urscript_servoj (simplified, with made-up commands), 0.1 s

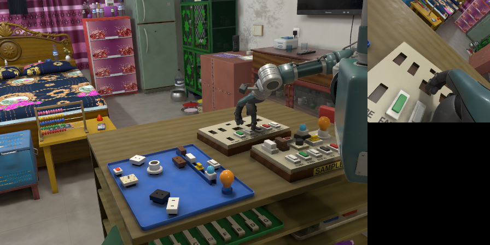R joints 82 107 -94 123 50 -63 71, 376 -485 77, 0 1 -100, 74 -67 0, 62, tips 15 8 125, 24 85 126, 6 85 125, -10 41 61, -22 40 55. Torso joints 593. Base. Camera 189 749 528, 32 -89 -33, -95 -32 -6
servoj([1.4398, 1.8634, -1.6377, 2.1538, 0.8795, -1.1018, 1.2370])
rq_move(91)
set_thumb([0.015, 0.008, 0.125])
set_index([0.024, 0.085, 0.126])
set_middle([0.006, 0.085, 0.125])
set_ring([-0.010, 0.041, 0.061])
set_little([-0.022, 0.040, 0.055])
set_torso([0.593])
set_base([0.000, 0.000, 0.0000])

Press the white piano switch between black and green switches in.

servoj([1.4345, 1.8242, -1.6268, 2.0779, 0.9000, -1.0888, 1.1983])
rq_move(89)
set_ring([-0.010, 0.041, 0.063])
set_little([-0.022, 0.040, 0.057])
set_base([0.000, 0.000, 0.0002])
